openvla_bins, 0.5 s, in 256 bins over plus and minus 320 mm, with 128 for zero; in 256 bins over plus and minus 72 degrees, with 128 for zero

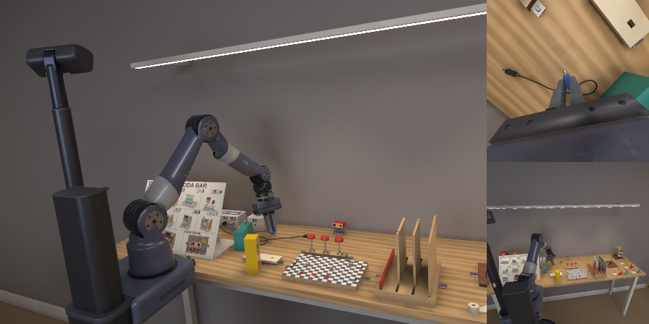R 115 271 1576, 22 98 -2, -84 18 -52, 11. Base. Camera 618, -10 -98 -18

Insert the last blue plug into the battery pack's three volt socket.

111 91 144 124 88 121 0 128 128 128
